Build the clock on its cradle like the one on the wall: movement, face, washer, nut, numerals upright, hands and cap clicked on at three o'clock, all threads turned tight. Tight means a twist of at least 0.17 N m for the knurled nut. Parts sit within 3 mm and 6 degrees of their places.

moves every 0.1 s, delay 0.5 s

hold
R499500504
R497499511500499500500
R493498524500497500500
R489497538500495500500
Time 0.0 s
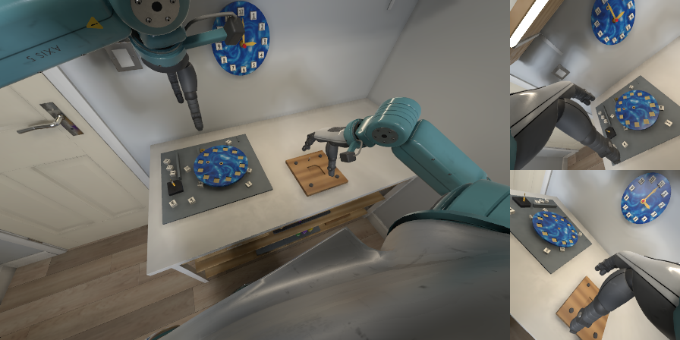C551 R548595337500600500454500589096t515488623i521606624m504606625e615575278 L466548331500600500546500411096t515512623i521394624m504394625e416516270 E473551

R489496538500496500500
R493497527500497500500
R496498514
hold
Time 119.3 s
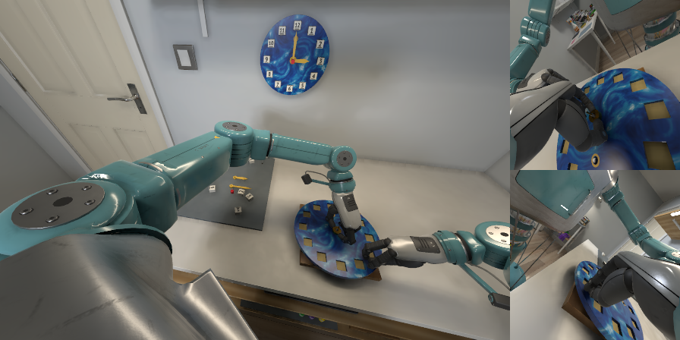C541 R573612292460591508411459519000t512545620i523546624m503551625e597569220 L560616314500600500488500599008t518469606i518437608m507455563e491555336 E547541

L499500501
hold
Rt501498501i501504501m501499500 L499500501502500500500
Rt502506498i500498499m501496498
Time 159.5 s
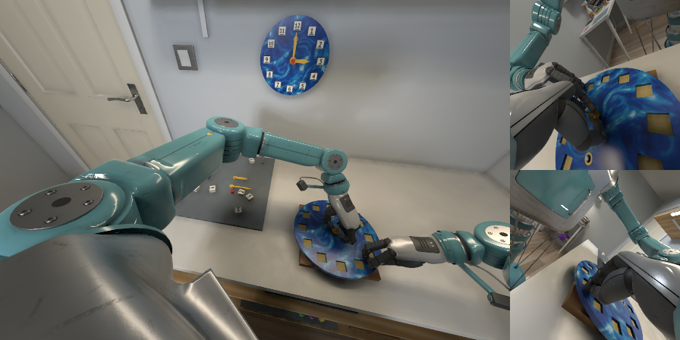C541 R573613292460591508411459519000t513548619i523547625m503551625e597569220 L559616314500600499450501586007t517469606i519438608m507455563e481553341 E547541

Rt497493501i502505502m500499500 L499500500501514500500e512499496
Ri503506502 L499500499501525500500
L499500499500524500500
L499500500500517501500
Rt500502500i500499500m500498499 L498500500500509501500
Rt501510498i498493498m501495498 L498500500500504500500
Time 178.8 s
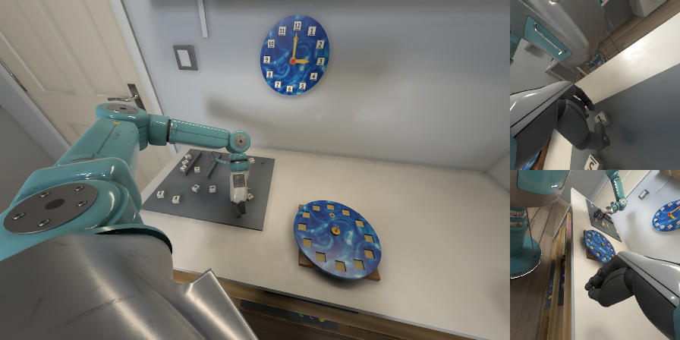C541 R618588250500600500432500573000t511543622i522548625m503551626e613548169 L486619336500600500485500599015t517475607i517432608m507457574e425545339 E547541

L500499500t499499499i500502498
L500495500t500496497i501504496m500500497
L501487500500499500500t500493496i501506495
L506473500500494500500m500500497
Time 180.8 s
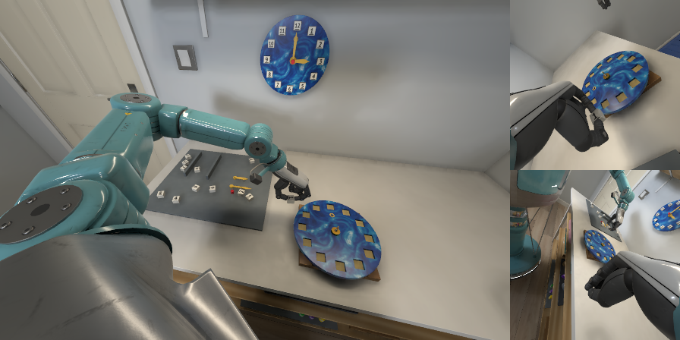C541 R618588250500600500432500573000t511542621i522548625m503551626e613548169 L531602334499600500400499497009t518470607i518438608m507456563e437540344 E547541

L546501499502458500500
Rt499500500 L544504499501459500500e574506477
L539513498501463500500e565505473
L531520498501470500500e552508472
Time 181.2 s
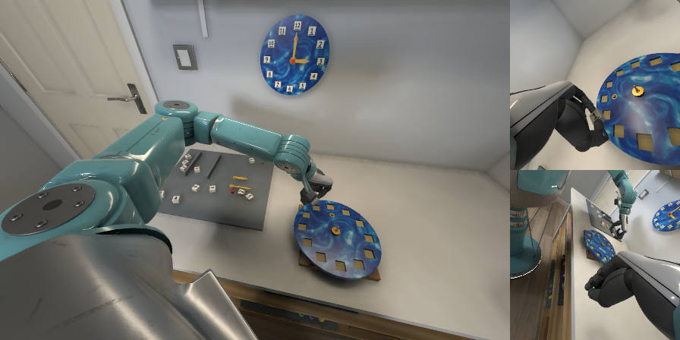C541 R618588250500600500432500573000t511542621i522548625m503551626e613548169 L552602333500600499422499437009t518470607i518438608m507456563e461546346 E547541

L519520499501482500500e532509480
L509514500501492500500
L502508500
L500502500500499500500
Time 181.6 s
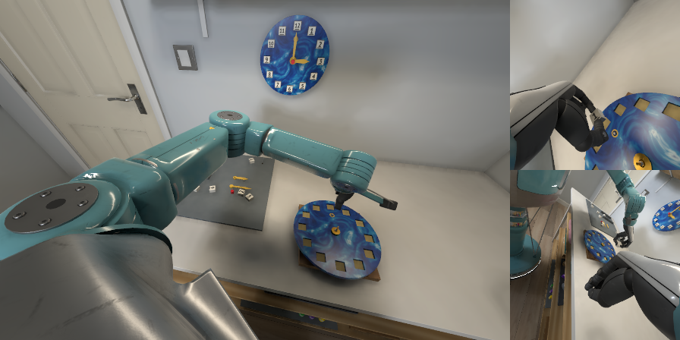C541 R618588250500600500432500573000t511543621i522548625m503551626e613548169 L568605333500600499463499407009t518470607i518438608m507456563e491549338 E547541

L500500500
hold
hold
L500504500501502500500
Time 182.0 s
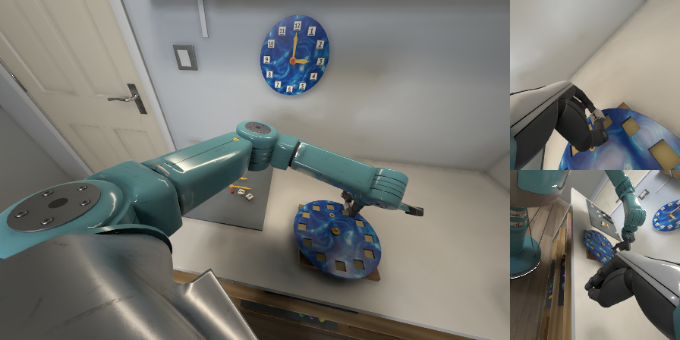C541 R618588250500600500432500573000t511543621i522548625m503551626e613548169 L573611332500600500480500402009t518470607i518438608m507456563e500552332 E547541

L500507499501504500500t499495497m500499500
L500509499500504500500
L500510500
L500509500
L500506500
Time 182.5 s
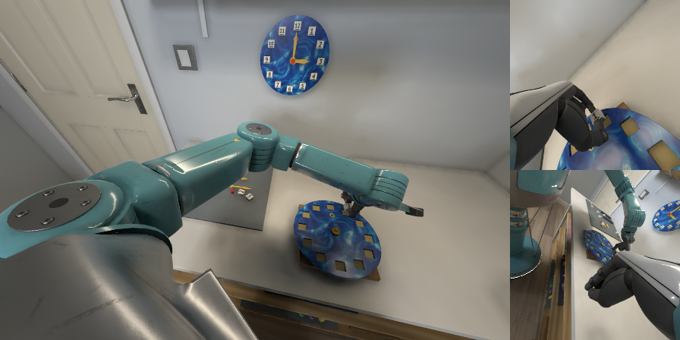C541 R618588250500600500432500573000t511543621i522548625m503551626e613548169 L573612332500600500480500402009t518470607i518438608m507456563e500552332 E547541

L500503500
hold
hold
L500500500
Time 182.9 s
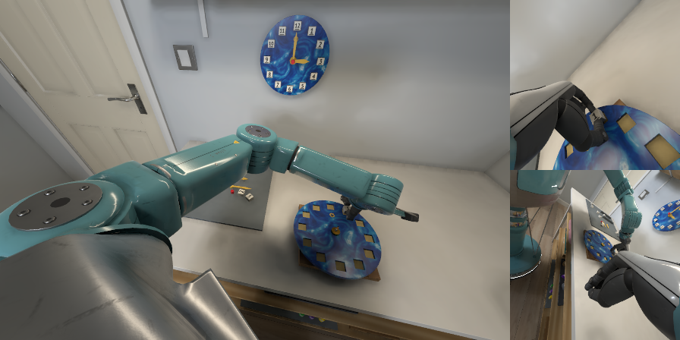C541 R618588250500600500432500573000t511543621i522548625m503551626e613548169 L574615332500600500476500403009t518470607i518438608m507455563e499554332 E547541

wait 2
L500500500500501500500t499497499i501505498
L500500500500502500500t501500500i500501500
Lt500501500i500499500
Lt500502500i500498500
Lt500503500i500497500
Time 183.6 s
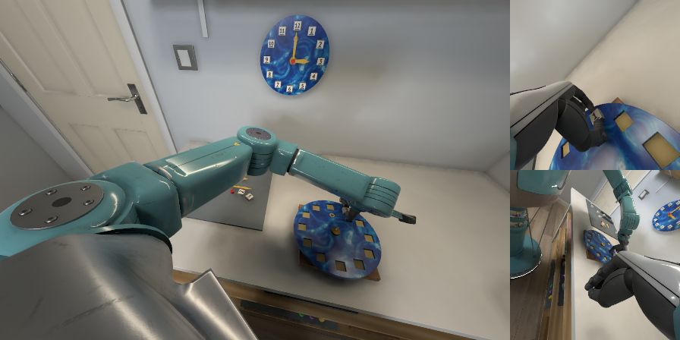C541 R618588250500600500432500573000t511543621i522548625m503551626e613548169 L574616332500600500476500403009t518470607i518438608m507455563e499555332 E547541

L500498500t499504500
L499490501t499508499i499490499m500501504
L496480504500501500500m500502507
L486472514500505500500i499493499m500502507
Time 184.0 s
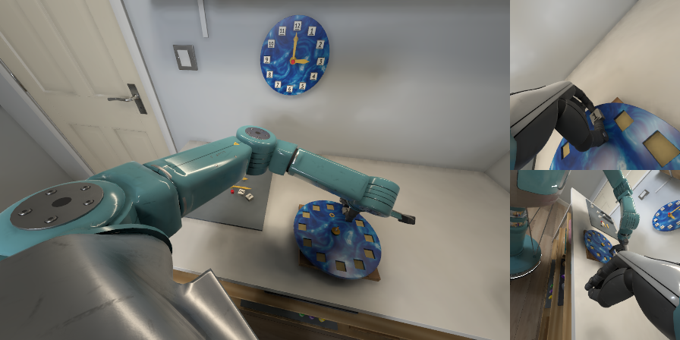C541 R618588250500600500432500573000t511543621i522548625m503551626e613548169 L574616332500600500474500403011t518471607i518436609m507455563e499555332 E547541

L474469525500510500500t499501500m499501507e465479523
L462478536500514500500e447481527
R500500500 L455491543500516500500m500500503e435489524
L452498546499517501500m500499502e431495518
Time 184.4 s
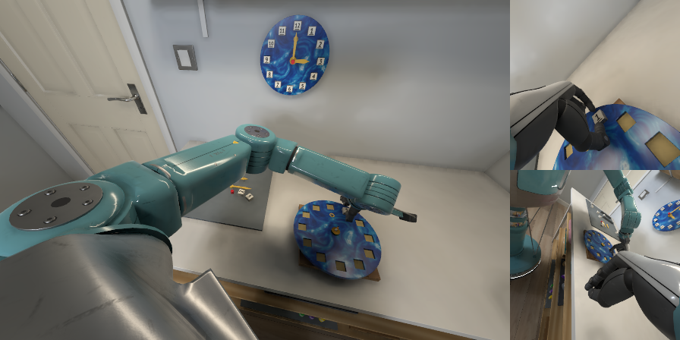C541 R618588250500600500432500573000t511543621i522548625m503551626e612548169 L573612333500600500474500403021t517479606i517428608m507456566e497553333 E547541

L451500546499518501500e432496510
L451500546500518500500e434494504
L451500547500517500500
L451501547500517500500
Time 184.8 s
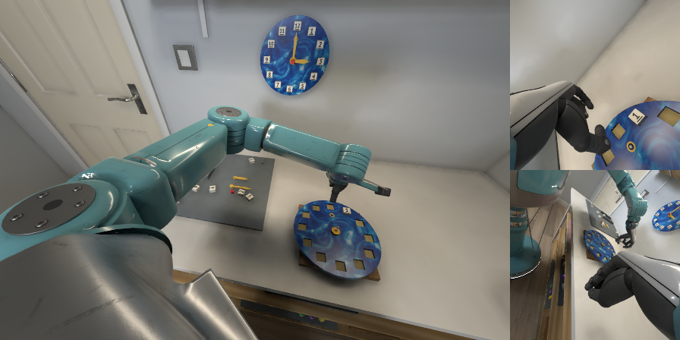C541 R618588250499600500432500573000t511543621i522548625m503551626e613548169 L558603347500600501456501410023t516480606i516426608m506457573e476546344 E547541

L452500547500518500500
L451500547500518500500
L451500547500518500500
L452503547500518500500
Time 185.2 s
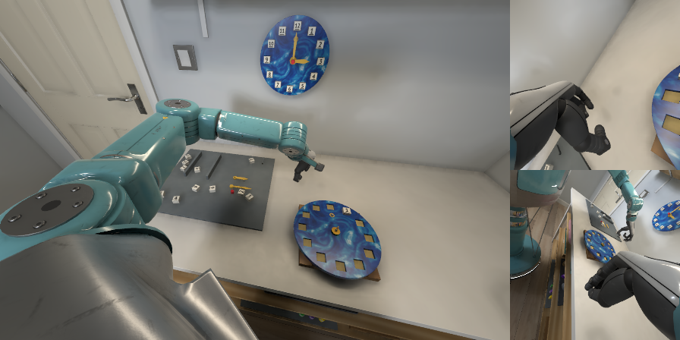C541 R618588250499600500432500573000t511543621i522548625m503551626e613548169 L537603367500600500434500425023t516480606i516426608m506456574e448543346 E547541

L453507545500518500500i500501500
L459516539501516500500
L467524532501513500500
L479523520500508501500e515509503
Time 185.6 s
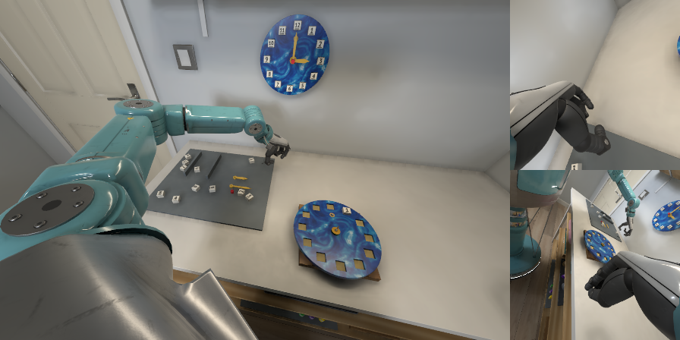C541 R618588250500600500432500573000t511543621i522548625m503551626e613548169 L516602387500600500417500444023t516480606i516426608m506456574e432543342 E547541

L490515509500504501500e510504502
L497506503
hold
L500501501501500500500
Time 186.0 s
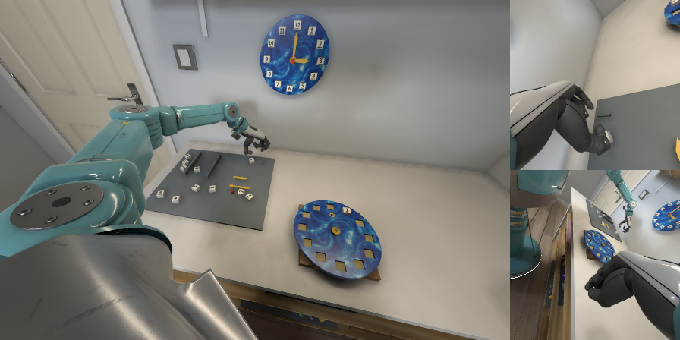C541 R618588250500600500432500573000t511543621i522548625m503551626e613548169 L497610405501600500406500465023t516480606i516427608m506456574e433547342 E547541

L500500500
hold
hold
hold
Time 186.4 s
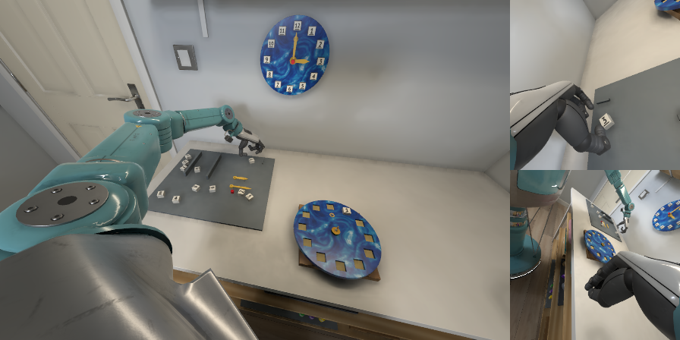C541 R618588250500600500432500573000t511543621i522548625m503551626e612548169 L496613407500600499405500468023t516480606i516427608m506456574e436549343 E547541

L500506500t501495500i501505500
L501511500
L501515499499499501500i501505500
L501515499t500497500i500505500
L501513500i500505500
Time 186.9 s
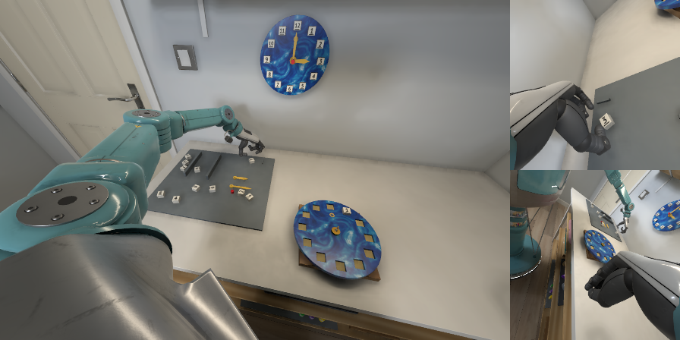C541 R618588250500600500432500573000t511543621i522548625m503551626e613548169 L496613407500600500405500468023t516480606i516427608m506456574e436549343 E547541

L500509500i500505500
L500504500t501498500i501505500
Lt501497500i501505500
L500500500t501496500i501505500
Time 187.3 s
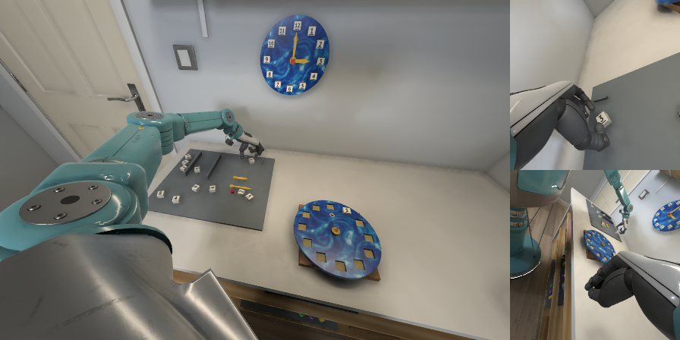C541 R618588250500600500432500573000t511543621i522548625m503551626e613548169 L496619407499600499406499467015t517475606i517433608m506456574e437551343 E547541

L500499500t500499499i500501499
L500495500t500497498i500503497m500500498
L501487499t500494497i501506496m500500497
L506473493500498500500
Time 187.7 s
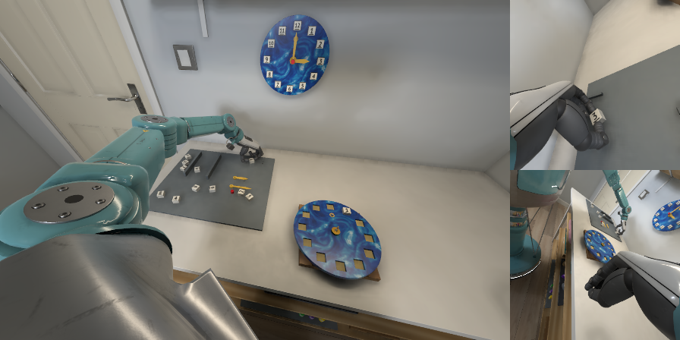C541 R618588250500600500432500573000t511543621i522548625m503551626e613548169 L496621407499600499406499467010t517473606i518438608m506456574e438552343 E547541

L513461485500495500500t500494498i501508497m500500497
L525463472500491500500m500500497
L535472460500488500500m500500497
L541485453500486499500i502509496m500500497e495488499
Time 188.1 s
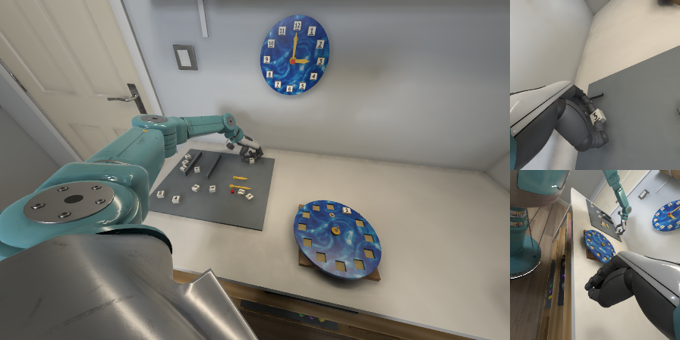C541 R618588250500600500432500573000t511543621i522548625m503551626e613548169 L496619406499600499406499467009t518471606i518438608m506456573e437551343 E547541

L544494451500485499500
L544499450499484499500m500500497
L544501450499484500500
L544500450499484500500m500500497
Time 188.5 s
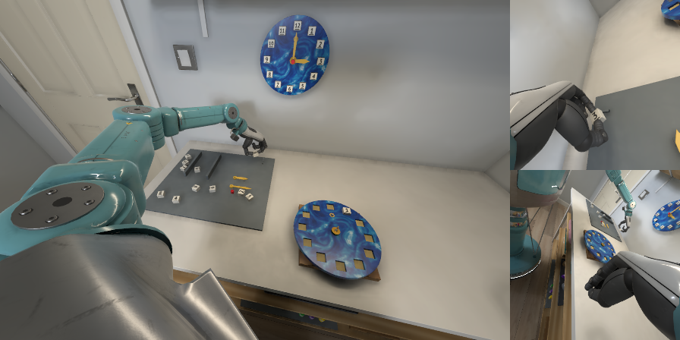C541 R618588250500600500432500573000t511543621i522548625m503551626e613548169 L504605398499600500409499458008t518470607i518438608m506456569e430544341 E547541

L545499451500484499500e543502509
L545500451500484499500e550500508
L544500451500484500500m500499498
L544500451500484500500
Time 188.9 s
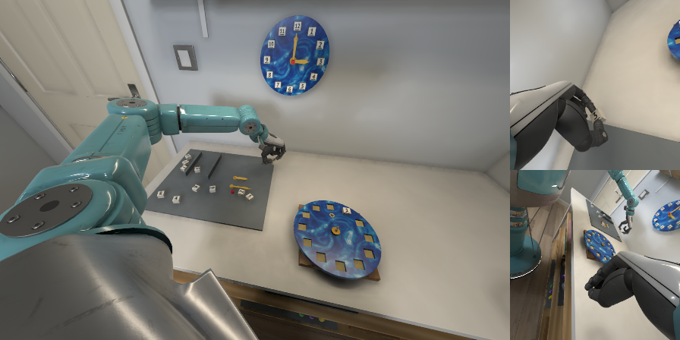C541 R618588250500600500432500573000t511543621i522548625m503551626e613548169 L522603377499600500421499439008t518470607i518438608m506456566e436543343 E547541

L544499450500484500500
L543500450500485500500e570505484
L544501450500485500500e569503477
L544502451500484500500e568505469
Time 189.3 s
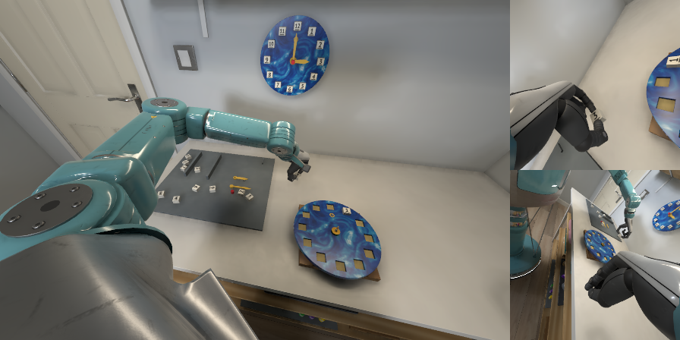C541 R618588250500600500432500573000t511543621i522548625m503551626e613548169 L541603355500600500437500422008t518470607i518438608m506456564e457543346 E547541

L543504452500485500500e564508462
L538512456500487500500e553512460
L530519464500490499500e541514463
L518519478500494499500
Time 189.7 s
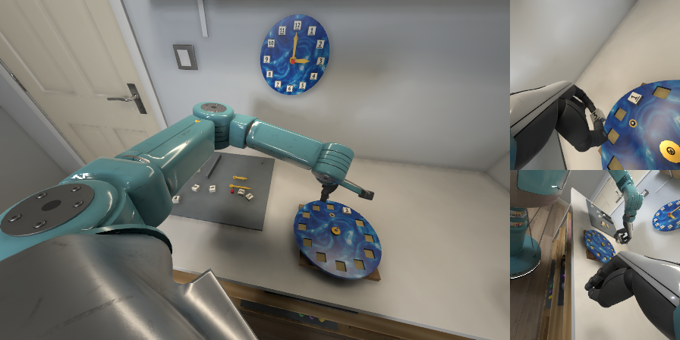C541 R618588250500600500432500573000t511543621i522548625m503551626e613548169 L560603334500600500456500410009t518470607i518438608m506455562e486546340 E547541

L509513490500497499500
L503507497
hold
hold
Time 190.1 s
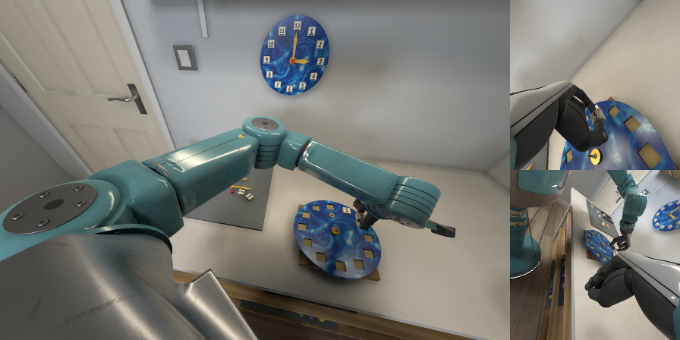C541 R618588250500600500432500573000t511543621i522548625m503551626e612548169 L577606315499600500477500403009t518470607i518438608m506455562e509550324 E547541

hold
hold
L500503500499499502500
L501506499499499503500
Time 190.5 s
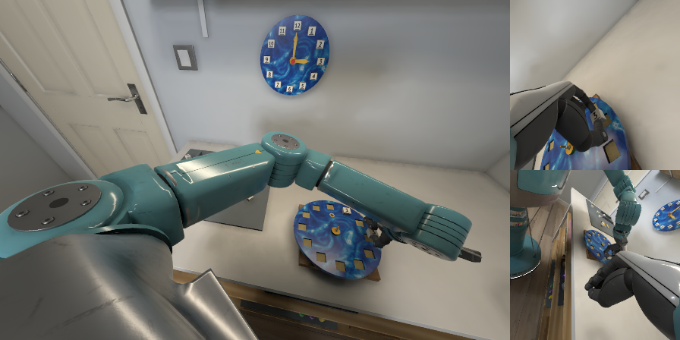C541 R618588250500600500432500573000t511543621i522548625m503551626e613548169 L581611310500600500481500402009t518470607i518438608m506455562e512553320 E547541

L501508498499499502500
L500509499
L500507500500500501500
L500505500
hold
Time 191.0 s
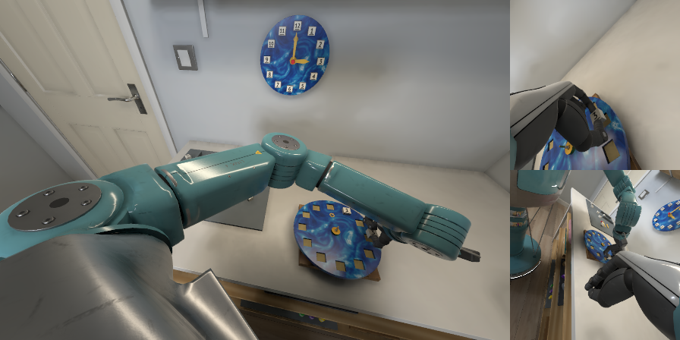C541 R618588250500600500432500573000t511543621i522548625m503551626e613548169 L581613310498600499482499402009t518470607i518438608m506455562e513553319 E547541

hold
hold
hold
hold
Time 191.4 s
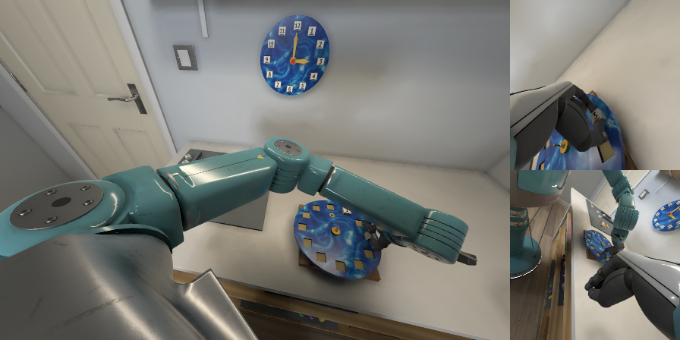C541 R618588250500600500432500573000t511543621i522548625m503551626e612548169 L581616310497600499482498402009t518470607i518438608m506455562e513555318 E547541

Lt500497499i500505498
L500500500500501500500t500500499i500501500
Lt500501500i500499500
Lt500502500i500498500
Lt500503500i500498499
L500498500t500503500i500497499
